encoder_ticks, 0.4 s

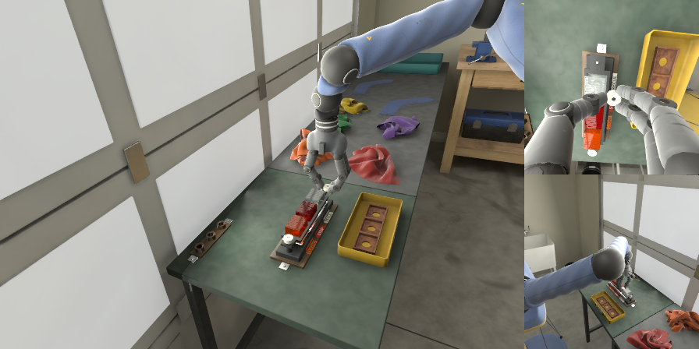R joints 131 37 -124 109 -74 28 -32, 719 -234 931, -2 0 -100, -99 -15 1, 12, tips 0 -18 176, 15 17 178, -15 17 178. Torso joints 477. Base. Camera 373 521 1465, 52 -68 -51, -82 -57 -9
3540,2474,641,3293,1211,2370,1680,12,0,-18,176,15,17,178,-15,17,178,477,0,0,2048

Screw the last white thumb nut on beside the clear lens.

3535,2480,590,3231,1219,2358,1515,0,0,-7,172,15,9,175,-15,8,175,476,0,0,2048
